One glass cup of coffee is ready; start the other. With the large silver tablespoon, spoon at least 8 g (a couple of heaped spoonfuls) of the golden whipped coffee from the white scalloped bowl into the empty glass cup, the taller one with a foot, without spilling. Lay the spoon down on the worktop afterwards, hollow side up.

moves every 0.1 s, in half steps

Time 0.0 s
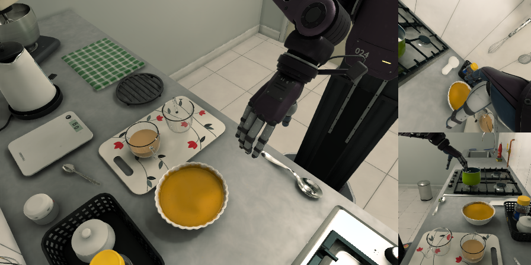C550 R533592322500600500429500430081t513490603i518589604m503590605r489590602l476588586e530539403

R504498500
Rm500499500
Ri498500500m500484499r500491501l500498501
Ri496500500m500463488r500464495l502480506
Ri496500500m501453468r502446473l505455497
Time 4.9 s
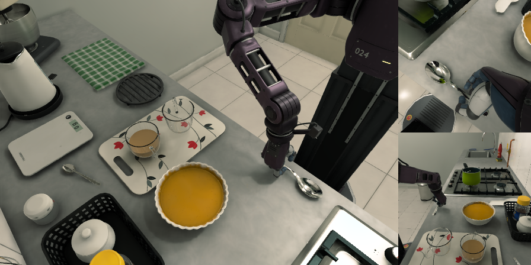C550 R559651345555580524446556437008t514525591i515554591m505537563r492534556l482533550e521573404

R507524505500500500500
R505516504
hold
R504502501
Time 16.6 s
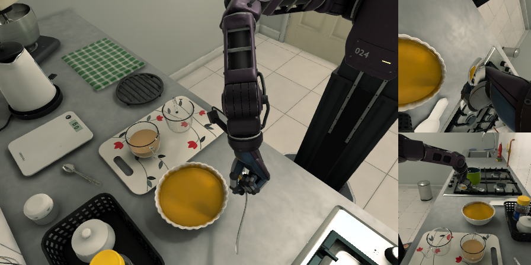C550 R519622308458563435576564512000t516547580i517539591m505538552r491536547l481535543e528558393

R548518533500474500500
R545520534501476498500
R542522535501476498500
R538522535502474501500
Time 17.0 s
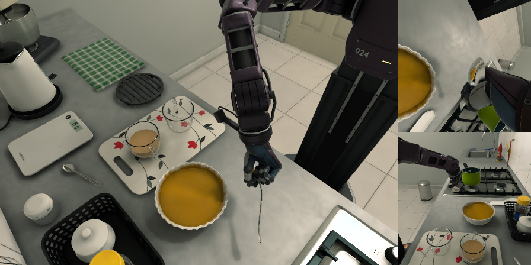C550 R528626314470563429574563525000t516547580i517539591m505538552r491536547l481535543e525558398

R535524539502474501500
R530526541500474500500
R527528542501476498500
R525528541500476500500
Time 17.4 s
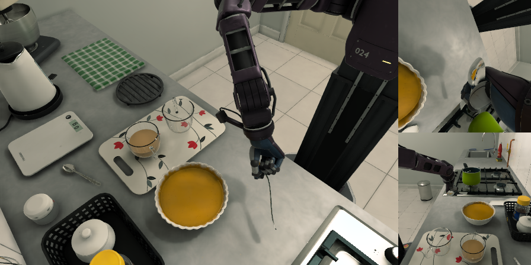C550 R533631322482563425568563537000t516547580i517539591m505538552r491536547l481535543e522560404

R524530539502478501500
R523530536500478500500
R520530531500482500500
R518532526500484500500
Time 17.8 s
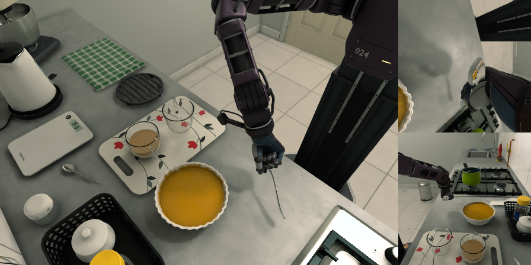C550 R537638328492563423562563546000t516547580i517539591m505538552r491536547l481535543e520564408

R513534518
R508534512500494500500
R506530507
R505522504
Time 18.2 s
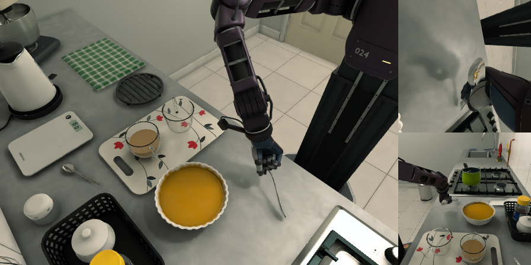C550 R539643331495563423561563548000t516547580i517539591m505538552r491536547l481535543e520568409

R506516502
R504510500
hold
hold
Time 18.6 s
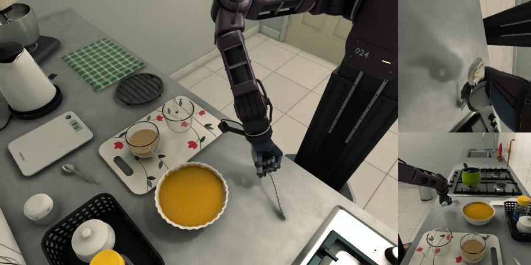C550 R539646331495563423561563548000t516547580i517539591m505538552r491536547l481535543e520569408

hold
R501502503503504493500
R501504503504506484500
R499508502505508476500
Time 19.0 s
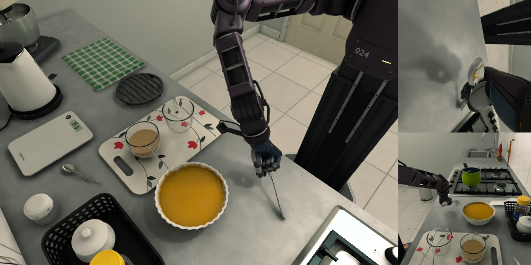C550 R539647331497565424566559547000t516547580i517539591m505538552r491536547l481535543e519571409

R499508504504510472500
R499512504504512467500
R499512504502512467500
R499514504501510468500
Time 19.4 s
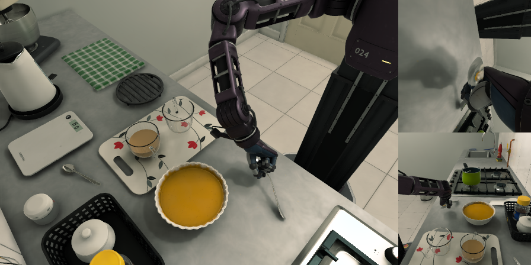C550 R538649332506566425580542543000t516547580i517539591m505538552r491536547l481535543e519579412

R499512504500508470500
R499510502501506475500
R502508501501504479500
R502506501500502487500
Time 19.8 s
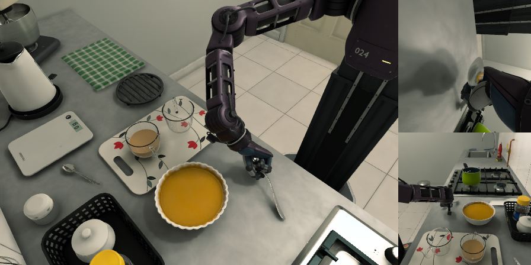C550 R538651332514565425587527540000t516547580i517539591m505538552r491536547l481535543e520586413

R502504501500502494500
hold
hold
R502498501500500500500
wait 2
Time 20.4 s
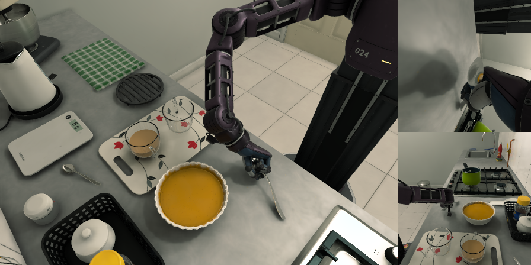C550 R538651332515565425588526540000t516547580i517539591m505538552r491536547l481535543e520587413

Rt501505502i504484485m500500501
Rt499488512i500501499m500500503r500499503l501499503
Rt497468516i497525506m500499508r501497505l501498506
Rt496458516i496533506m500499506r500499504
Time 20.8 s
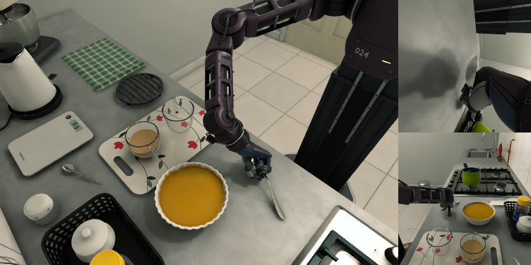C550 R538651332515565425588526540000t515534590i515553596m505537557r492534551l482533547e520587413

Ri497529503m500500505l500500502
Rt499481501i499516499m500500504r500500502l500500501
Ri500505499l500500502
Rr500500502l500500501
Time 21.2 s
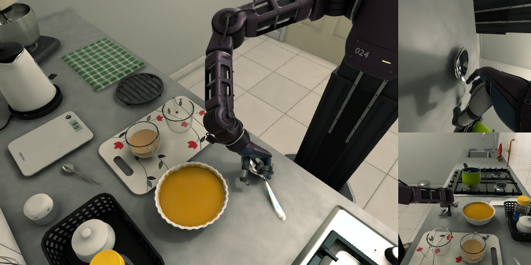C550 R538651332515565425588526540038t513505596i513575596m505536562r492534554l482533549e520587413

Rt500499500r500500502l500500501
hold
hold
Rr500500501
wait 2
R504488500t501510495i501488495
R506476500502500501500t501512495
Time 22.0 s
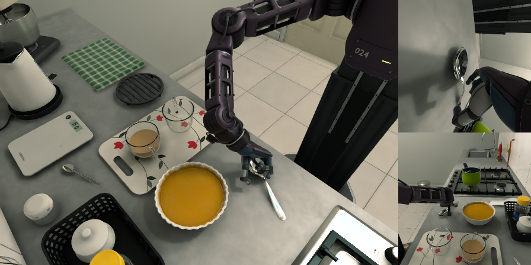C550 R538651332515565425588526540035t513507595i513572596m505536562r492534556l482533550e520587413

R506466500508504507500i501490496
R509464499514508514500t501510498i501494499
R513470494521512518500t500509499i500495500e499434478
R515480493526512522500t500507500i500495500
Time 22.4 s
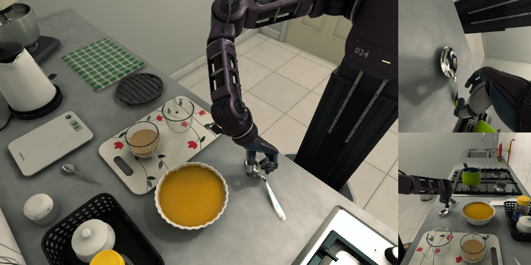C550 R539645332505573432588530537013t514522591i514559592m505536562r492534556l482533550e519579412

R514488492527514525500t500504500i500495500
R514492492527514525500t500499499i501493498m500500499r500500499l501500500
R514492492527514525500t500498500i500498500m500500501r500499500
R514492492527514525500t500500499i500497499m500500501r500499500
